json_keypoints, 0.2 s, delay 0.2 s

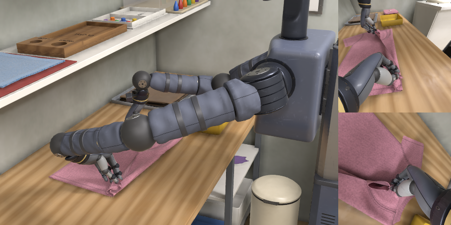R 609 -86 37, -47 -3 -88, 88 6 -47, 0, tips 13 41 124, 22 51 126, 3 51 125, -12 47 122, -28 49 110. L 522 238 43, -54 -8 -84, -14 99 0, 0, tips 14 -40 123, 22 -53 126, 5 -54 125, -13 -52 122, -29 -54 110. Base. Camera -191 1288 798, 41 -83 -39, -90 -44 -2
{"right": {"points": [665.0, -81.9, 143.1, 600.1, -86.6, 41.8, 617.7, -85.5, 32.4], "thumb": [13.1, 41.2, 124.0], "index": [21.9, 50.8, 125.8], "middle": [3.0, 50.7, 125.3], "ring": [-12.5, 47.2, 122.1], "little": [-28.0, 48.7, 109.7]}, "left": {"points": [586.7, 247.3, 143.3, 520.8, 247.9, 42.6, 523.6, 228.1, 42.6], "thumb": [13.8, -39.6, 123.4], "index": [21.6, -52.9, 125.9], "middle": [4.7, -54.5, 124.6], "ring": [-12.5, -52.3, 122.0], "little": [-28.7, -53.7, 109.9]}, "base": [0.0, 0.0, 0.000]}

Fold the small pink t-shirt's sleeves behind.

{"right": {"thumb": [19.9, 79.1, 102.2], "index": [18.2, 27.3, 113.6], "middle": [4.8, 39.7, 119.4], "ring": [-12.4, 48.0, 122.0], "little": [-27.9, 48.7, 109.7]}, "left": {"points": [591.4, 249.5, 146.1, 525.1, 273.0, 43.8, 533.5, 209.5, 43.8], "thumb": [15.2, -17.5, 124.3], "index": [20.6, -75.4, 125.0], "middle": [4.3, -76.1, 124.8], "ring": [-12.3, -76.2, 121.7], "little": [-28.2, -76.5, 109.8]}}
